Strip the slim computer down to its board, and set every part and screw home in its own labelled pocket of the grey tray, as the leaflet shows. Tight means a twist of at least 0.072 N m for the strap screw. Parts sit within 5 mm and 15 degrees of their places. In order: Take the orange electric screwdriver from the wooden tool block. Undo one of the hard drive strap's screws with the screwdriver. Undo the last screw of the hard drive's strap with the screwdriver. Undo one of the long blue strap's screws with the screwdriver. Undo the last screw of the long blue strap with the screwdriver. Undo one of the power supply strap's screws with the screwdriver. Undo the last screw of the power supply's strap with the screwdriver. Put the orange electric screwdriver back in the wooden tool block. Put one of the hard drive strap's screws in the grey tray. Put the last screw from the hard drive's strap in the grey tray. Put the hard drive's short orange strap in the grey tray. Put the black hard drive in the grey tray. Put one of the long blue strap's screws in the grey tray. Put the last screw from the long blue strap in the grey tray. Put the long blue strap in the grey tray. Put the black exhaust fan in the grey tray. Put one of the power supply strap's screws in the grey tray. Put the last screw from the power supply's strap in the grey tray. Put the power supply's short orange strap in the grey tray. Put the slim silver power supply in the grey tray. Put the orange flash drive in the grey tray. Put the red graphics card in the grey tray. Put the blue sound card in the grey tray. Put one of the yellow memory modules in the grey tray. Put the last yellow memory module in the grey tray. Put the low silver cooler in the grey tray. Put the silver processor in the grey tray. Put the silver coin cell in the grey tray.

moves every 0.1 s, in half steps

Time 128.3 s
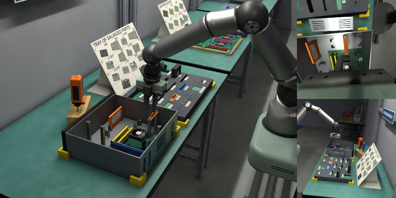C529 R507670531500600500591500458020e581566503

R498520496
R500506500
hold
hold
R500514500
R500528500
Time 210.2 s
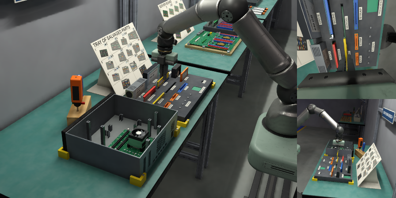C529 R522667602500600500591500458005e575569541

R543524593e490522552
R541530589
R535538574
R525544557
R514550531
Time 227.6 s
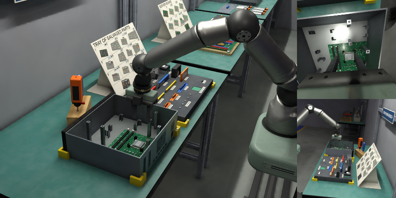C529 R498677520500600501591500458050e574573500

R492558447
R494562470e480534478
R497556488e480530485
R500534496
hold
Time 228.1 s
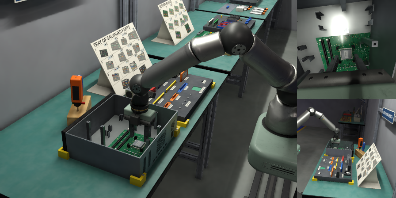C529 R497691513500600500591500458050e569581495

R500500500
hold
R500502500
R498512501
R498522501
R497526499
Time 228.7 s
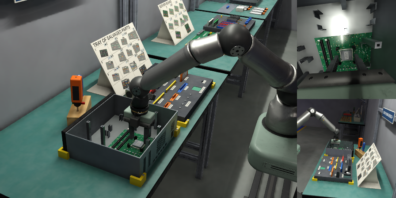C529 R497693513500600500591500458050e568582495

R498524501
R498514501
R500504500
hold
R500500500500500500460
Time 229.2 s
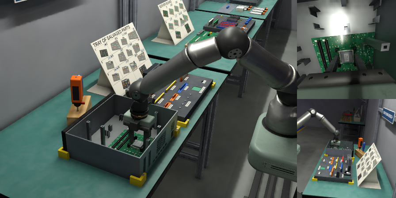C529 R497697512500600500591500458050e567584495

R500500500500500500460
R501500502500500500460
R501500502500500500490
R500500500500500500490
R500500500500500500490
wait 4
R501476502
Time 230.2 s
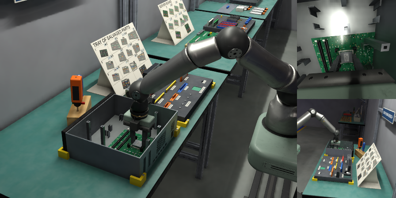C529 R497696512500600500591500458037e567584495

R502450504
R508426514
R516416528
R530418548
R541432565
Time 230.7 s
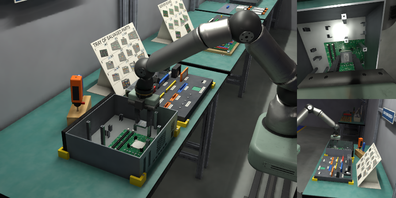C529 R502676521499600500591501458037e576572499

R548452580
R554466588
R555480592
R557490595
R557498595
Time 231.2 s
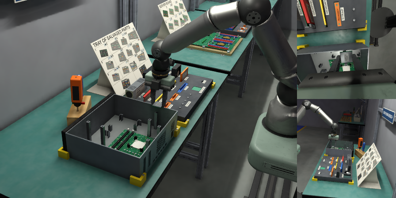C529 R517669546500600500591500458037e584562510

R558502593
R556504593
R557504595e505492537
R557506595
R556506593
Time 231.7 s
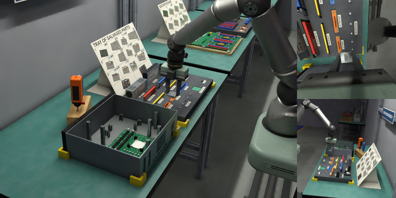C529 R532671572500600500591500458037e587558522

R559504594
R559504594
R557506595
R557508595
R556508593
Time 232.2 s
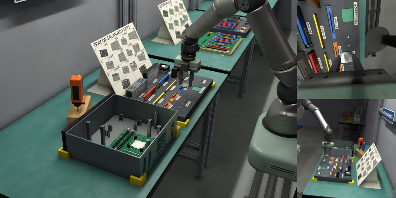C529 R548672598500600500591500458037e587559536

R556512593
R556520593
R554526590
R546534576
R536542558
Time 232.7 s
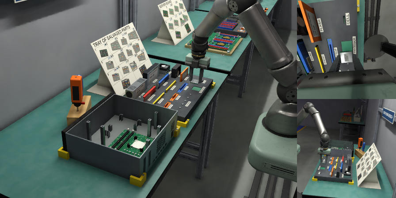C529 R562680621500600500591500458037e585564553

R521548534
R511546515
R502528504
R501510502
hold
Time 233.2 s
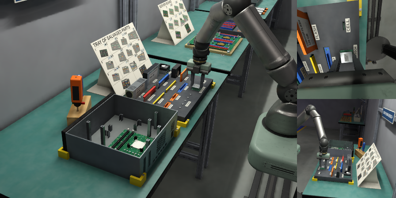C529 R564688625500600500591500458037e582569559

hold
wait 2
R499504498e491506495
R501510497e490508498
R502512499e494506502
R503510501e498504505
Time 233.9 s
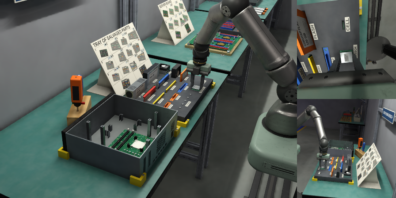C529 R565689625500600500591500458037e581570559

R500508500e497504503
Re498502501
hold
hold
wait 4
R500502500499500498515
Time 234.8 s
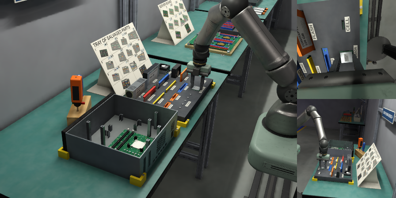C529 R565690625500600500591500458037e580571560

hold
hold
R500500500
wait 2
R498474496
R493448490
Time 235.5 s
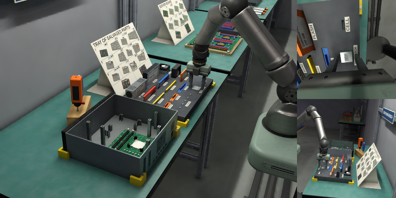C529 R564688624501600500591499458052e581570559

R480440474
R466448456500500500462
R451458438
R443466424
R436476419
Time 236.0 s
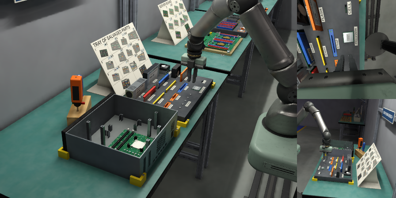C529 R554675611500600500591500458014e584562545

R435484415
R435490415
R435492415
R435494415
R435496415
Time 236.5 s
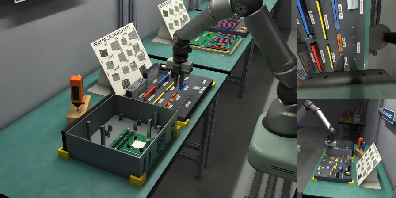C529 R536672587501600500591500458014e583561531

R435498415
R434498413
R434496413
R435496415
R435496415
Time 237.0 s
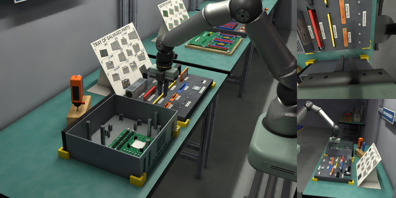C529 R518671563501600500591499458014e580564519

R435496415e483522455
R435496415e480524454
R435498415
R435498415
R435496415
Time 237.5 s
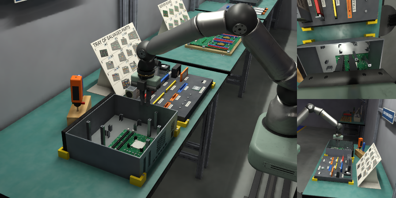C529 R500670540501600500591499458014e574571508

R435496415
R435496415
R435498415
R435498415
R435500415
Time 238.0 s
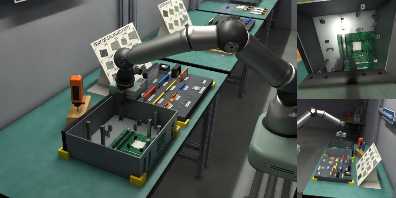C529 R482669516501600500591499458014e566583500

R435506417
R440518422
R445532430
R460550448
R473562464
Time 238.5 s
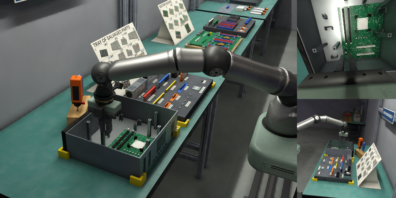C529 R467676496501600500591499458014e555603497

R483566481499500503500
R492562492
R497536499
hold
R500500500
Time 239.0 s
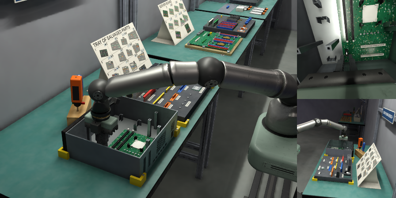C529 R464688493500600500591500458014e553610497

hold
hold
hold
R501514502
R503528501
R503532501
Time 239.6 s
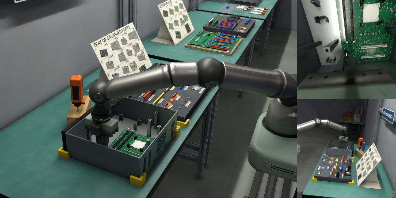C529 R465691493500600500591500458014e553611496

R500526500
R500518500
hold
hold
R500498500500500500486
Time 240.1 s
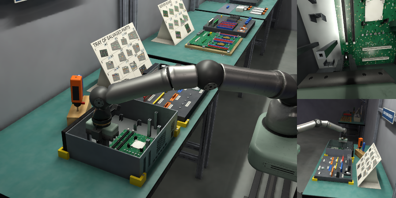C529 R465695493500600500591500458014e552613496

hold
R500500500
hold
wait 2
R500482500
R501460502
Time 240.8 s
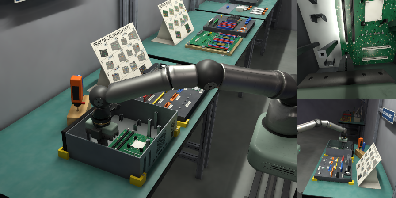C529 R465693493500600500591500458002e552612496

R506430508e514462498
R515420520e520448496
R527424536
R538432553
R550446570
